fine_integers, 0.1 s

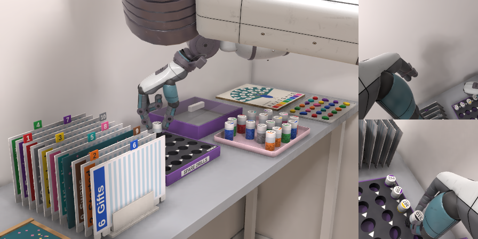R 908 -104 879, 0 0 -100, 84 54 0, 9, tips 21 38 153, 23 79 154, 9 56 79. L 831 66 1325, 0 0 -100, -100 0 0, 119, tips 22 14 152, 30 -130 154, 6 -130 154. Camera 145 890 1325, 54 -78 -33, -82 -57 0
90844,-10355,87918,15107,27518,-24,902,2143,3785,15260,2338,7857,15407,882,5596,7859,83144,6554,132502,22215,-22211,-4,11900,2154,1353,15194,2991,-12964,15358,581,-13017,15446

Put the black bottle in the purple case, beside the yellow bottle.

90841,-10355,87418,15101,27512,-23,0,2330,5312,14826,2541,6365,14969,883,5598,7849,83116,6582,132522,22219,-22210,-1,11900,2155,1352,15195,2991,-12964,15358,581,-13017,15446
